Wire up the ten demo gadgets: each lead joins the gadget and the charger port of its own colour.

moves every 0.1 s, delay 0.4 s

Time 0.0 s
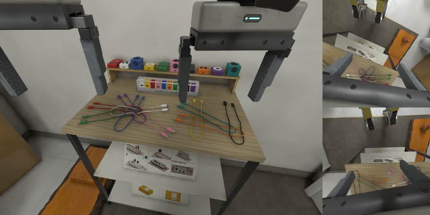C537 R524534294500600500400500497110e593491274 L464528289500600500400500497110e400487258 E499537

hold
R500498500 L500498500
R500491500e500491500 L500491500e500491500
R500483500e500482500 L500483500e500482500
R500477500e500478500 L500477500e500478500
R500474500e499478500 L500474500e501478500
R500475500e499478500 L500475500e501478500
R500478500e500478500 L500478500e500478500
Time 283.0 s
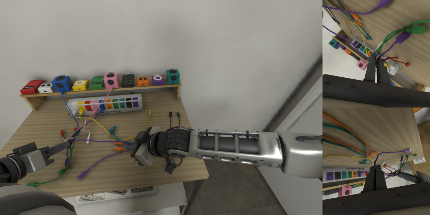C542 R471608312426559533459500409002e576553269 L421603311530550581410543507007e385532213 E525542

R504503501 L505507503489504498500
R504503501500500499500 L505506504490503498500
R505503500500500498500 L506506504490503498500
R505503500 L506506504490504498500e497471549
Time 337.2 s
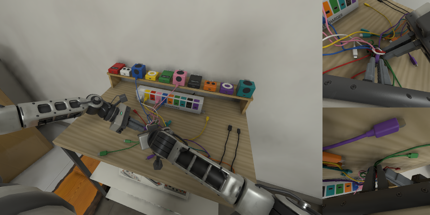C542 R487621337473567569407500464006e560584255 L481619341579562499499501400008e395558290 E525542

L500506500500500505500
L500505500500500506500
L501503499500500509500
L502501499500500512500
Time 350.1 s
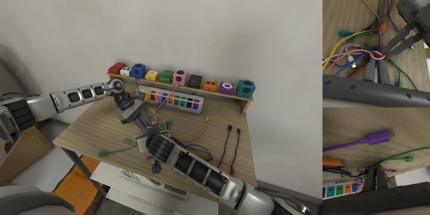C542 R486621334473568569407500464006e559585254 L484620340551581470450500413008e410561303 E525542

hold
L501500500499500498500
L501499500498500496500
L501498500496500493500
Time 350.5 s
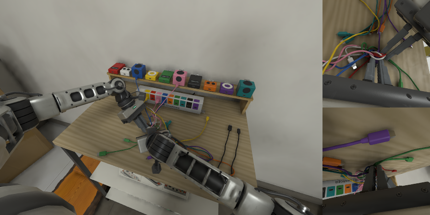C542 R486621334474568569407500464006e559585254 L485620340551581470449500414008e410561303 E525542

L501497500495500492500
L502497500495500490500
L503498499495500489500
L504500499494500488500
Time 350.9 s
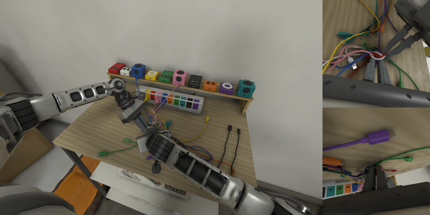C542 R486621334473567569407500464005e559585254 L484620340553579468449500414008e410562303 E525542

L505501498493500488500
L505501498495500492500
R499501499500499500500
L504500498
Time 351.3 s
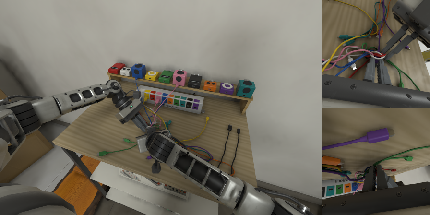C542 R486621334473567569407500464006e559585254 L485620340563568463449500414008e411565302 E525542

hold
R497500500
hold
R497500500 L503499499500500500500
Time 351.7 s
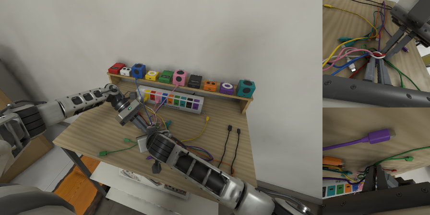C542 R487621334474567569407500464006e560585254 L485620340569561460449500414008e413567302 E525542

R497501500 L503500500503498505500
R497502500501498501500 L503501500506496510500
R497502500 L503502500507495512500
R497502500 L503503499506496511500
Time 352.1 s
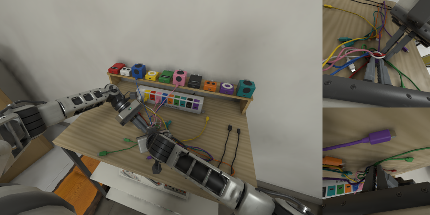C542 R487621334474567569407500464006e560585254 L485621340569561460449500414008e413567302 E525542

R496501500 L503503499505497509500
R496501499 L503502499504499507500
L503502499
hold
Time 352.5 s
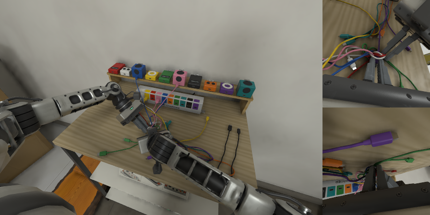C542 R487622334473567569407500464006e560585253 L485621340560573469454500411008e409563302 E525542

hold
hold
L500500500
hold
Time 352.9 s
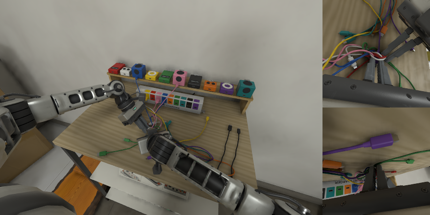C542 R487623334473567569407500464005e560586253 L486621340554579473455500411008e409562302 E525542

hold
hold
L500500500
hold
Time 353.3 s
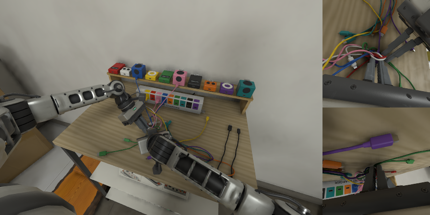C542 R486623334473567569407500463005e560586253 L485621340554579473455500411008e409562302 E525542

hold
hold
hold
L501500500500500500510
L501500500500500500505
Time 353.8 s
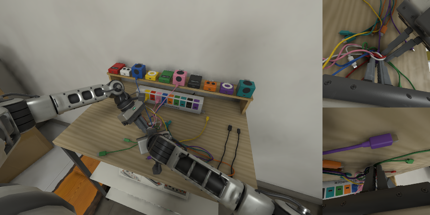C542 R486623334473567569407500463005e560586253 L485621340554579473455500411008e409562302 E525542

L501500501
hold
hold
L502501500
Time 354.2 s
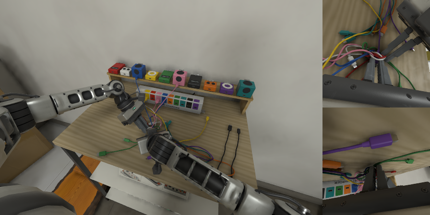C542 R486622334473567569407500463005e560586253 L485621340554579472455500411015e409562302 E525542

L501500501
L499500502
L496500503
L494500504
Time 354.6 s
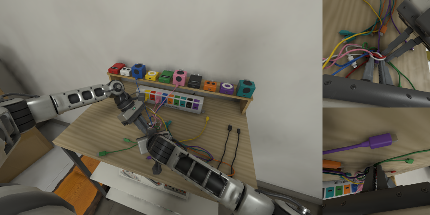C542 R486622334473567569407500463005e560586253 L485621340554579473455500411013e409562302 E525542

L495500504
hold
hold
hold
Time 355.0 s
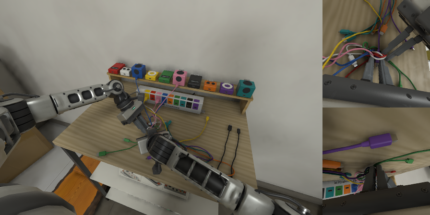C542 R486622334472566569407500463005e560586253 L484621341554579472455500411013e409562302 E525542

hold
hold
hold
hold
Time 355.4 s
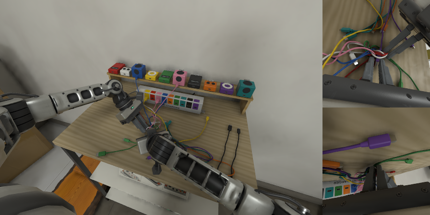C542 R486623334472567569407500463005e560586253 L483621341554579473455500411013e409562302 E525542

hold
hold
L498500501500502500500
L497500502500503500500
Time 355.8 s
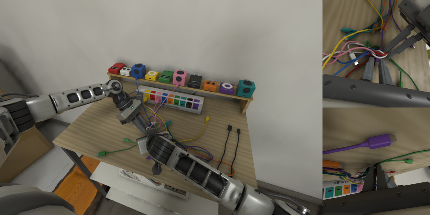C542 R486623334472567569407500463005e560586253 L483621341554579473455500411013e409562302 E525542

L496500502500503500500
L496501501500503500500
hold
hold
